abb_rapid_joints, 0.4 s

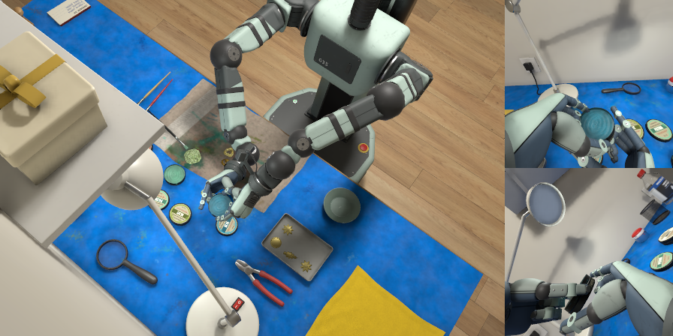R joints 98 9 48 75 -31 63 23, 706 21 136, 68 69 26, 71 -70 0, 58, tips 13 -8 104, 12 88 104, 5 37 61, -8 34 54. L joints 131 2 31 66 19 -17 36, 706 29 146, 21 -61 -76, -89 -44 10, 37, tips 13 -7 105, 13 -75 106, 5 -38 53, -8 -35 47. Torso joints 516. Camera 1026 291 1291, -36 -21 -91, -62 78 6
T_ROB_R: MoveAbsJ [98.0,8.7,48.3,75.3,-31.5,62.6,22.6], vmax, fine, tool0;
T_ROB_R: g_MoveTo 57.6;
T_ROB_R: Set_thumb [12.5,-7.6,104.0];
T_ROB_R: Set_index [12.5,88.4,104.0];
T_ROB_R: Set_middle [5.2,36.8,61.3];
T_ROB_R: Set_ring [-8.2,34.3,54.1];
T_ROB_L: MoveAbsJ [130.5,2.2,31.5,66.0,18.9,-17.0,36.1], vmax, fine, tool0;
T_ROB_L: g_MoveTo 36.9;
T_ROB_L: Set_thumb [12.9,-7.1,104.7];
T_ROB_L: Set_index [12.9,-75.3,105.6];
T_ROB_L: Set_middle [5.3,-38.0,52.9];
T_ROB_L: Set_ring [-8.1,-35.2,47.1];
Set_torso [515.8];

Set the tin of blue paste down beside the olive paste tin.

T_ROB_R: MoveAbsJ [99.1,9.7,46.5,78.0,-33.5,63.9,22.1], vmax, fine, tool0;
T_ROB_R: g_MoveTo 49.4;
T_ROB_R: Set_thumb [12.7,-0.7,101.5];
T_ROB_R: Set_index [12.5,82.5,104.6];
T_ROB_R: Set_middle [5.1,36.7,61.8];
T_ROB_R: Set_ring [-8.2,33.8,55.8];
T_ROB_L: MoveAbsJ [130.6,2.2,31.5,66.1,19.0,-16.9,36.1], vmax, fine, tool0;
T_ROB_L: g_MoveTo 22.0;
T_ROB_L: Set_thumb [13.6,-25.0,102.8];
T_ROB_L: Set_index [13.9,-57.5,104.7];
T_ROB_L: Set_middle [5.3,-38.0,52.8];
T_ROB_L: Set_ring [-8.1,-35.2,47.0];
